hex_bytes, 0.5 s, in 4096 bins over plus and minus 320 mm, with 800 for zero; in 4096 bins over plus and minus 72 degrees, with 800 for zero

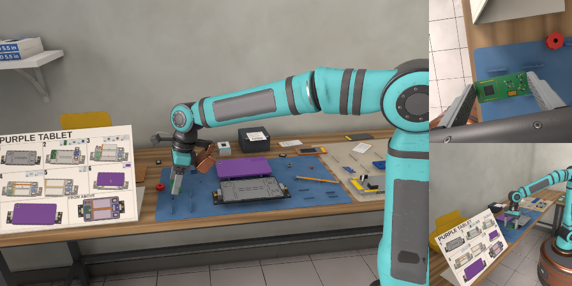R -153 520 809, -28 96 -6, -19 0 98, 77. Base. Camera 614, -2 43 90, 100 5 0

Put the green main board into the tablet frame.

5027F27A07CA82387B561800800800
